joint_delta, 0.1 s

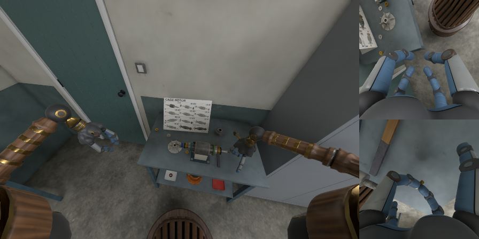R joints 77 78 -118 109 67 -66 148, 542 -439 62, 3 2 -100, -32 -95 -3, 2, tips 0 -10 162, 122 0 174, 0 11 162, -122 0 174. L joints 92 67 -86 120 94 -93 45, 493 399 286, 0 -42 -91, -96 -25 12, 43, tips 0 31 179, 31 0 179, 0 -31 179, -32 0 179. Torso joints 471. Base. Head 0 46. Camera 116 0 896, 69 0 -72, 0 -100 0

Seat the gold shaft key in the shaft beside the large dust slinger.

R506515510512520518406498t500503498i500500500m500497498r500500500 L500500500500500500500501t500500500i500500500m500500500r500500500 B500500500 E499501
